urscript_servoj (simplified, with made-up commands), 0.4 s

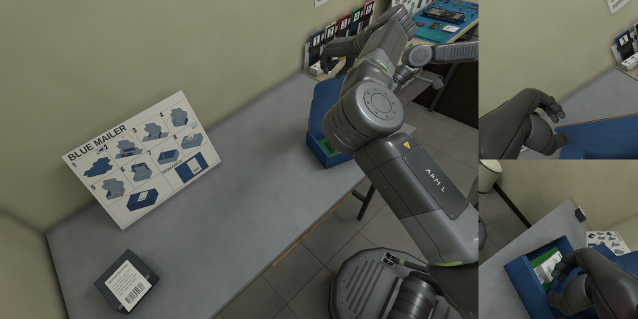R joints 61 87 -62 116 120 -50 -72, 396 -301 896, 27 9 -96, 13 98 13, 23, tips 15 28 124, 24 66 125, 6 65 126, -10 40 66, -21 39 60. L joints 122 -13 -93 70 70 -78 79, 513 -208 1098, 20 -3 -98, -97 15 -21, 21, tips 15 -29 124, 24 -64 126, 6 -64 125, -10 -40 66, -21 -39 60. Torso joints 239. Base. Camera 232 480 1575, 49 -42 -76, -77 -63 -14
right: servoj([1.0590, 1.5216, -1.0836, 2.0289, 2.1014, -0.8780, -1.2608])
right: rq_move(194)
right: set_thumb([0.015, 0.028, 0.124])
right: set_index([0.024, 0.066, 0.125])
right: set_middle([0.006, 0.065, 0.126])
right: set_ring([-0.010, 0.040, 0.066])
right: set_little([-0.021, 0.039, 0.060])
left: servoj([2.1342, -0.2249, -1.6282, 1.2285, 1.2281, -1.3552, 1.3771])
left: rq_move(200)
left: set_thumb([0.015, -0.029, 0.124])
left: set_index([0.024, -0.064, 0.126])
left: set_middle([0.006, -0.064, 0.125])
left: set_ring([-0.010, -0.040, 0.066])
left: set_little([-0.021, -0.039, 0.060])
set_torso([0.239])
set_base([0.000, 0.000, 0.0000])

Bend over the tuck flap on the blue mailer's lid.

right: servoj([0.9341, 1.6789, -1.1643, 2.2931, 1.7032, -0.5001, -0.7537])
right: rq_move(225)
right: set_thumb([0.015, 0.030, 0.124])
right: set_index([0.023, 0.059, 0.125])
right: set_middle([0.006, 0.055, 0.125])
right: set_ring([-0.010, 0.040, 0.065])
right: set_little([-0.021, 0.039, 0.059])
left: servoj([2.0310, -0.1984, -1.6173, 1.2839, 1.1751, -1.1395, 1.1867])
left: rq_move(241)
left: set_thumb([0.015, -0.036, 0.124])
left: set_index([0.024, -0.054, 0.126])
left: set_middle([0.006, -0.056, 0.125])
set_base([0.000, 0.000, 0.0003])
